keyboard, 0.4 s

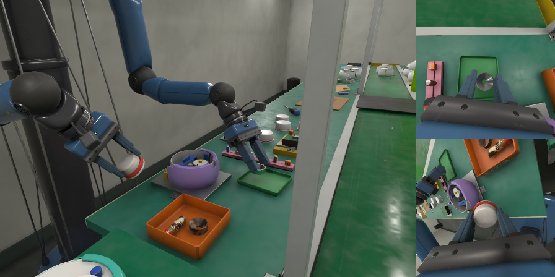R -194 260 539, 48 79 39, -54 61 -58, 49. L 133 326 646, 43 77 -48, -73 -2 -68, 39. Base. Camera 383, -1 36 93, 100 2 0

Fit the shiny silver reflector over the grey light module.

R> x8 L> a40 r46 s2 k1 e4 j1 x2
